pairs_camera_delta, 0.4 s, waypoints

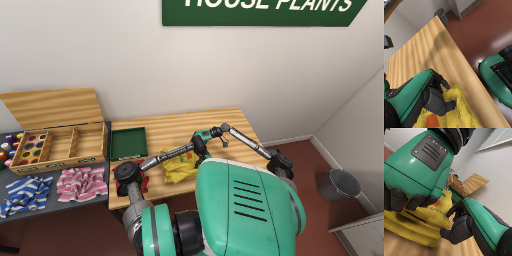R 13 114 1057, -43 62 66, -88 -16 -44, 18, tips 15 23 124, 15 70 126, 6 43 74, -10 40 64, -22 40 58. L 44 215 981, -41 67 62, -84 -2 -54, 19, tips 15 -23 125, 15 -70 126, 6 -44 74, -10 -41 64, -21 -39 57. Base. Camera 971, 10 -64 -76

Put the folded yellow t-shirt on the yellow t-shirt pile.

R: position x=+21 y=-40 z=-42 rotation rx=-0.3 ry=+1.0 rz=+0.4 grip=+1 thumb thumb_x=+0 thumb_y=-1 thumb_z=+0 index index_x=+0 index_y=+1 index_z=+0 middle middle_x=+0 middle_y=+0 middle_z=+1 ring ring_x=+0 ring_y=-1 ring_z=+2 little little_x=+0 little_y=-1 little_z=+1 | L: position x=+18 y=-40 z=-43 rotation rx=+0.8 ry=-1.7 rz=-2.4 grip=+2 thumb thumb_x=+0 thumb_y=+1 thumb_z=-1 index index_x=+0 index_y=-1 index_z=+0 middle middle_x=+0 middle_y=+0 middle_z=+0 ring ring_x=+0 ring_y=+1 ring_z=+2 little little_x=+0 little_y=+0 little_z=+2 | base forward=+0 left=+0 turn_left=+0.0
